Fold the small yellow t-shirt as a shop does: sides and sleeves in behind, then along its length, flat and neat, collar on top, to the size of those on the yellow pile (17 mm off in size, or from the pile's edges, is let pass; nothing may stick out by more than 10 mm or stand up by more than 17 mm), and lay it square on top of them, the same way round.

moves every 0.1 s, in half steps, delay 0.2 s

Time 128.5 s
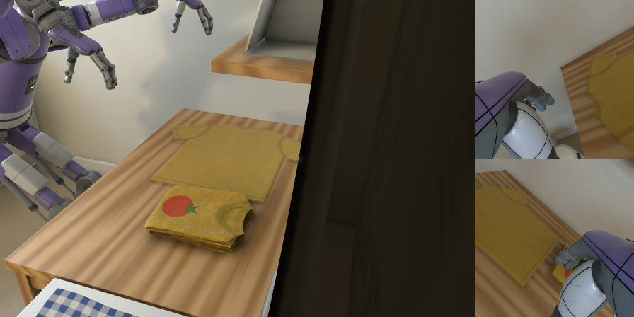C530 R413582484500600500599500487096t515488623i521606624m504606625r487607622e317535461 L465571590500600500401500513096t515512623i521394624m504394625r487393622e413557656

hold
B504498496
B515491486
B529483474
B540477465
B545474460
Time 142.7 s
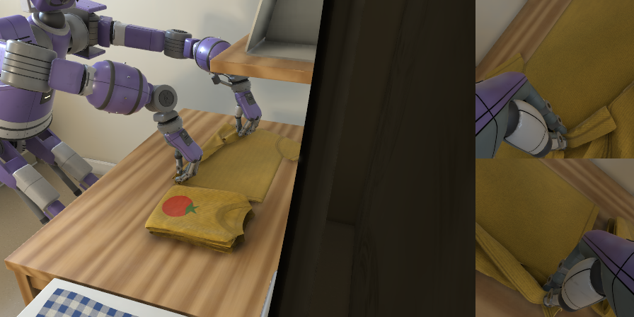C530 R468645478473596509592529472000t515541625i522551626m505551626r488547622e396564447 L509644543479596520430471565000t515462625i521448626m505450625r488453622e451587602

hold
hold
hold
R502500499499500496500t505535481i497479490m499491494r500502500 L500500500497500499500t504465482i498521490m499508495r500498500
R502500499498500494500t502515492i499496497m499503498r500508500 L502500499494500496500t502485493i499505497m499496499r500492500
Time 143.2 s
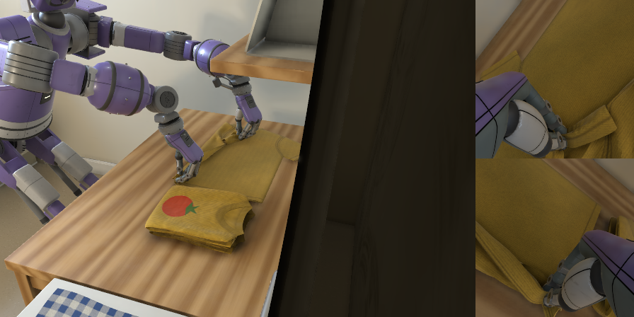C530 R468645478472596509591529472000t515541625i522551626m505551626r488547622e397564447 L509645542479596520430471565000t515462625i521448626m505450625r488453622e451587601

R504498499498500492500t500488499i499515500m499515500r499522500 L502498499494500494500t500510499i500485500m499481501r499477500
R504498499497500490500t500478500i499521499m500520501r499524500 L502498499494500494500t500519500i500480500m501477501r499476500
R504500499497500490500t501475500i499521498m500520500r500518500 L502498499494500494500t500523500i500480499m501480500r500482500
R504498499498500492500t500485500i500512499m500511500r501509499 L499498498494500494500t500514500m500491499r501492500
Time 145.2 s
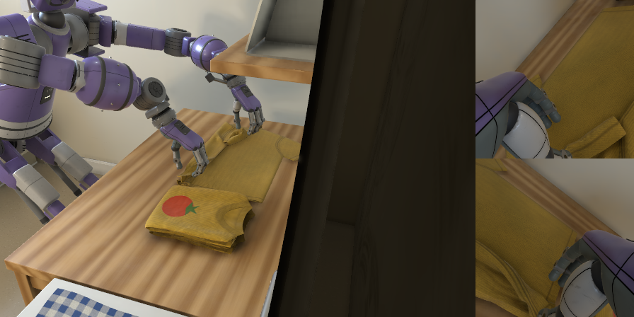C530 R473638476498600501596503471039t515520624i521573625m504574625r488574621e392560444 L512637540498600502427497568038t515480624i521427625m504426625r488427622e449587615

R502488499499500496500 L502490499
R502496499 L500496500499500498500
hold
hold
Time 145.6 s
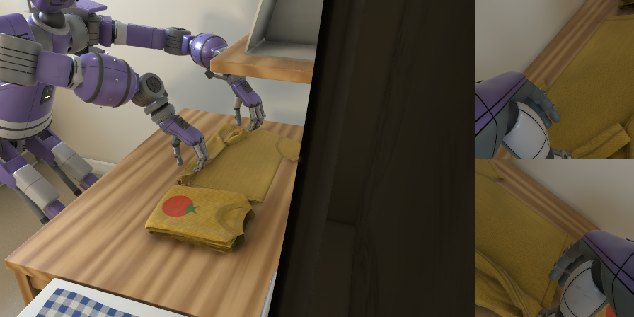C530 R474635476500600500596500471039t515520624i521573625m504574625r488574621e391559444 L513634540500600500427500568038t515480624i521427625m504426625r488427622e449587616

R493500504501500504500 L492502502503500503500
R483500507502500506500 L484502503506498504500
R475500512503500510500 L472502505507496508500
R464502518505500515500 L463504508511496513500
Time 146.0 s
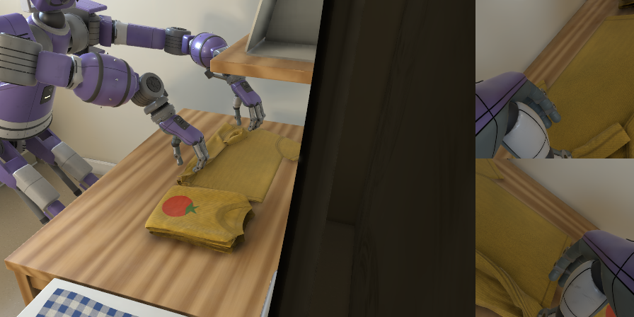C530 R473635477499600501596502471039t515520624i521573625m504574625r488574621e391559443 L511635540499600501427498568038t515480624i521427625m504426625r488427622e449586616

R459502522505500517500 L454506508514496517500
R455502523505500517500 L450506508514496517500
R457504522505500517500e497500499 L454508508513496515500
R461506521505500517500e497504497 L459508509513496515500
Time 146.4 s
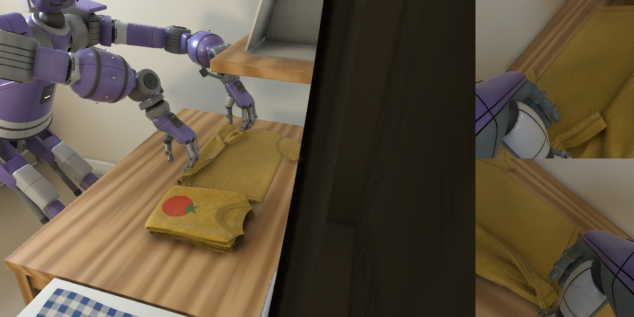C530 R464635481488599504595512471039t515520624i521573625m504574625r488574621e389557443 L502636542489599509425486565038t515480624i521427625m504426625r488427622e449585617

R471508515504500513500 L470510505510496511500
R480508511503500510500 L480512502506498506500
R491512505 L488516502503498503500
R498518501 L496518501e500500500
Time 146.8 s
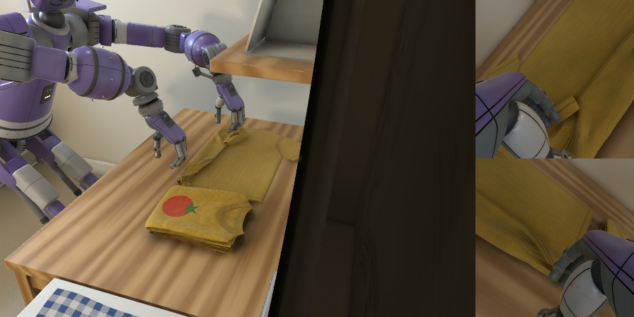C530 R456636485478597507593523471039t515520624i521573625m504574625r488574621e389557443 L494637544480596517425474561038t515480624i521427625m504426625r488427622e449585616

R502520499 L502520499
R502520499 L504520499
R502518499 L502518499
R504514499 L502512499
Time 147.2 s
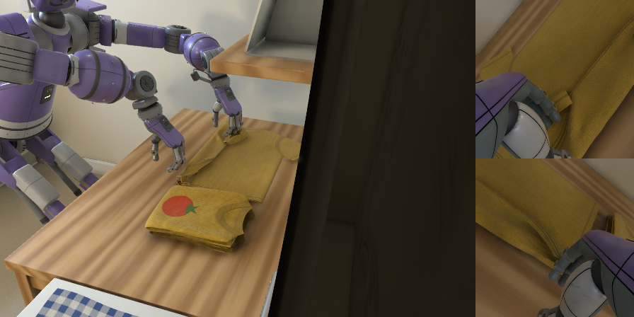C530 R456640485476597507593525471039t515520624i521573625m504574625r488574621e390559443 L493641544479596517425473560038t515480624i521427625m504426625r488427622e449586616

R508508498 L505508496
R511504496 L511504494
R519500494 L516502491
R525500492 L521500487
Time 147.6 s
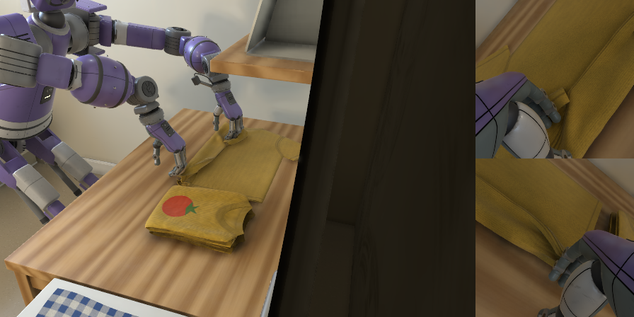C530 R457643485476597508593525471039t515520624i521573625m504574625r488574621e391560444 L494644544479596517425473560038t515480624i521427625m504426625r488427622e449587615

R529500491 L525500486
R529502491 L526500483
R529502491 L526500483
R527504491 L524500484
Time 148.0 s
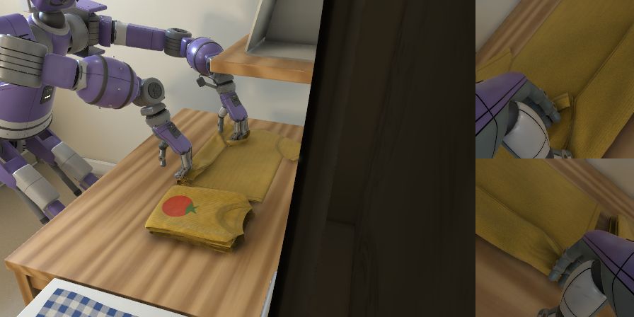C530 R462643483476597508593525471039t515520624i521573625m504574625r488574621e394561446 L499644541479596517425472560038t515480624i521427625m504426625r488427622e450587609

R529506491 L524500484
R529506493 L524500484
R530504490 L526500483
R530502490 L526500483
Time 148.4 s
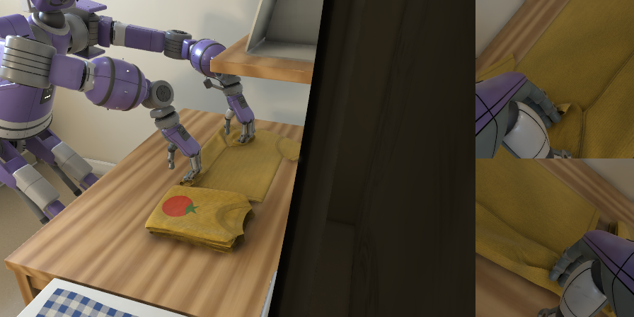C530 R468644481476597508593525471039t515520624i521573625m504573625r488574621e397562448 L504644537478596517425472560038t515480624i521427625m504426625r488427622e451587602

R530502490 L524500484
R530502490e509538503 L522500484
R527502491e503550497 L521502487
R520500491e501544497 L518500490
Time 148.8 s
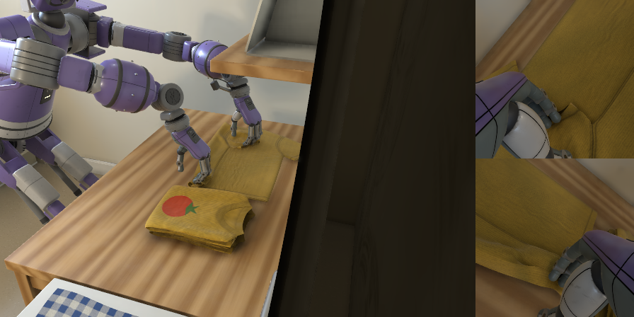C530 R475644479476597507593525472039t515520624i521573625m504573625r488574621e400566450 L510644534478596517425472560038t515480624i521427625m504426625r488427622e451587593

R515494495499500496500 L512492492497500497500
R510488497498500494500 L509486495496500495500
R508476498497500490500 L508478498493500492500
R506470498496500489500 L506472498490500489500
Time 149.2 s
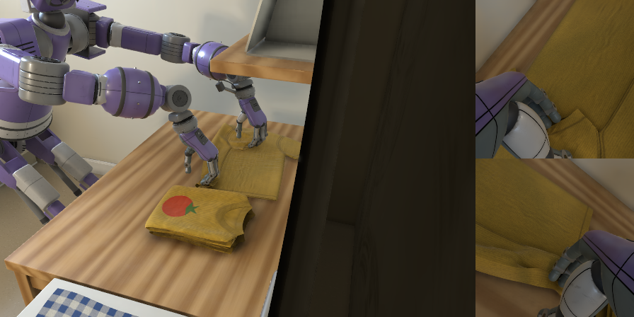C530 R479644477478597507593524471038t515520624i521573625m504573625r488574621e401572450 L513643532480597516425474560038t515480624i521427625m504426625r488427622e451586590

R504468499496500487500 L506468500489500487500e504488539
R502468499496500487500 L504470499490500489500
R500476500497500490500 L502476499493500490500
R500484500498500494500 L502484499494500494500
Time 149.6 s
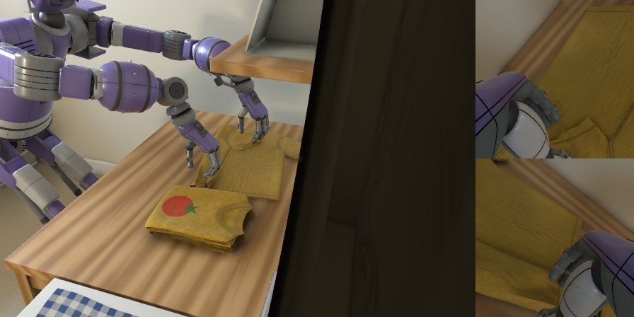C530 R481637477486599504595514471039t515520624i521573625m504573625r488574621e398568448 L515637531488599510423485562038t515480624i521427625m504426625r488427622e451584597

R502492499499500496500 L502490499
hold
R500500500 L500500500
hold
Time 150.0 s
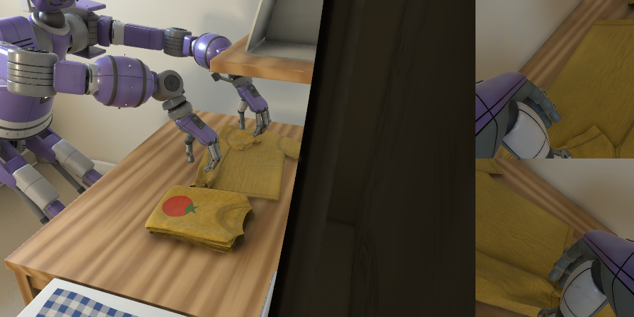C530 R481634477491600503595510471039t515520624i521573625m504573625r488574621e397567447 L515634531492599506422490562038t515480624i521427625m504426625r488427622e451584599

hold
B508502496
B523504490
B539506484
B550507479
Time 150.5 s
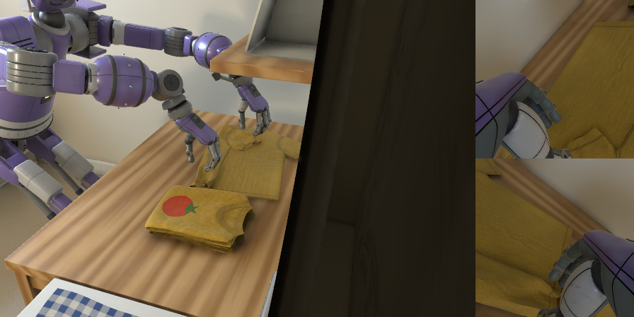C530 R483633475491600503595509469039t515520624i521573625m504573625r488574621e400567446 L518633528493600506423490563038t515480624i521427625m504426625r488427622e456584597

B555508477
B552507478
B545506481
B532505486
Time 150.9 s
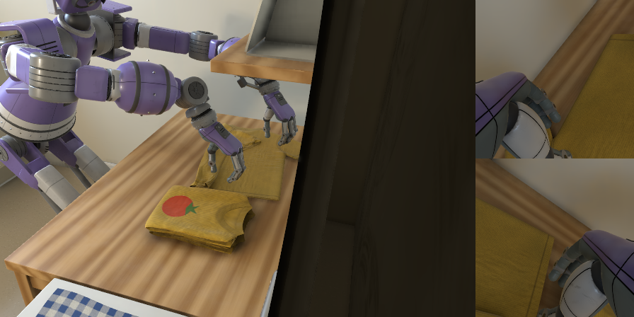C530 R501634462491600504592510463039t515520624i521573625m504573625r488574621e415567439 L540634513492599507428490568038t515480624i521427625m504426625r488427622e481584586

B517503493
hold
hold
hold
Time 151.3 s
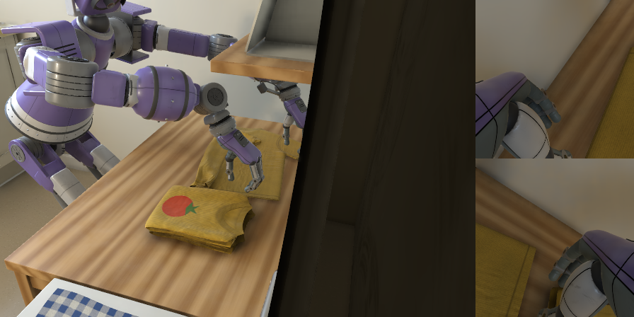C530 R508634456491599504591510461039t515520624i521573625m504573625r488574621e421567435 L548634506492599507430489570038t515480624i521427625m504426625r488427622e491584580

hold
hold
hold
hold
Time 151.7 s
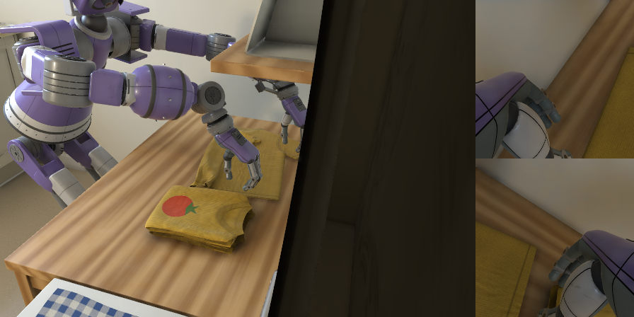C530 R507634456491600504592510461039t515520624i521573625m504573625r488574621e420567435 L547634506492599507429490570038t515480624i521427625m504426625r488427622e490584581

hold
R500500500t500501500m500499500 Lm500501500r500501500
R495494497i500499500r500496500 L501500502t500499500r500503500
R488486495499498498500t501509498i500496499m500497499 L504502505t501491498i500504499m500503499
